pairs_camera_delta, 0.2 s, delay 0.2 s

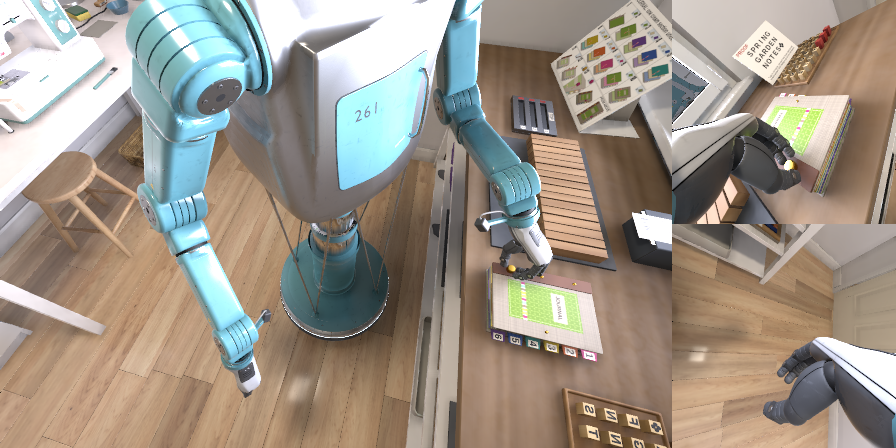R -239 360 774, -49 26 83, 40 92 -5, 40, tips 15 19 125, 21 74 125, 4 75 126. L 407 100 716, -1 55 83, -73 -57 37, 18, tips 15 -30 125, 24 -63 125, 6 -63 125. Base. Camera 1464, 0 -55 -84

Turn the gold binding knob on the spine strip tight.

R: position x=+0 y=+0 z=+0 grip=+1 thumb thumb_x=+0 thumb_y=-1 thumb_z=+0 index index_x=+0 index_y=+0 index_z=+1 middle middle_x=+0 middle_y=+0 middle_z=+0 | L: position x=+1 y=-1 z=+0 rotation rx=+0.3 ry=-7.8 rz=-13.0 grip=-18 thumb thumb_x=+0 thumb_y=-4 thumb_z=-1 index index_x=-1 index_y=+8 index_z=+0 middle middle_x=+0 middle_y=+1 middle_z=+0 | base forward=+0 left=+0 turn_left=+0.0
